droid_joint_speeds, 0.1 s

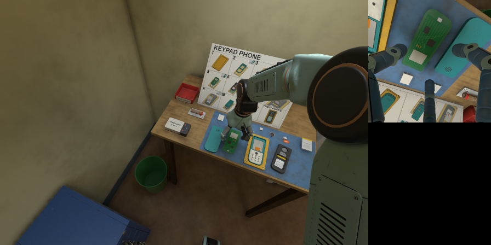R joints -20 34 98 -4 41 -61, 475 177 69, 1 0 -100, 11 99 0, 74, tips 0 -45 147, 39 22 146, -39 22 146. Torso joints 276. Base. Camera 40 235 693, 54 20 -82, 35 -94 0

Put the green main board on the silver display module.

[0.02, 0.13, 0.00, -0.01, -0.13, -0.01, 0.48, 0.000, 0.000, 0.000, 0.000, 0.000, 0.000, 0.000, 0.000, 0.000, 0.000, 0.000, 0.000, 0.00]
